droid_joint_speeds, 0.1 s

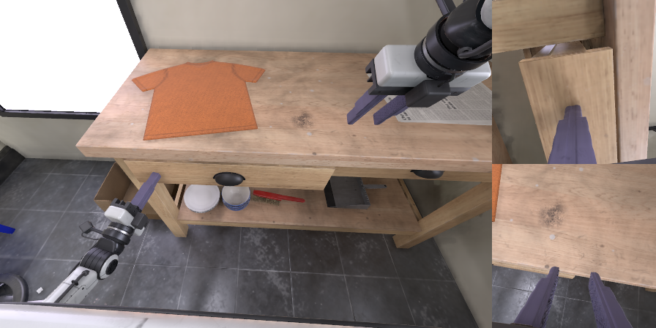R joints 87 53 -67 118 -104 97 59, 494 -223 309, 43 1 -90, 3 -100 0, 44. L joints -19 31 -11 89 23 25 -85, 498 309 45, 98 -21 1, -1 0 100, 0. Torso joints 342. Base. Head 3 52. Camera 145 4 583, 62 3 -79, 5 -100 0

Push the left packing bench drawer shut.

[0.00, 0.00, 0.00, 0.00, 0.00, 0.00, 0.00, 0.66, 0.00, 0.00, 0.00, 0.00, 0.00, 0.00, 0.00, 1.00, 0.000, 0.000, 0.000, 0.00, 0.00, 0.00]
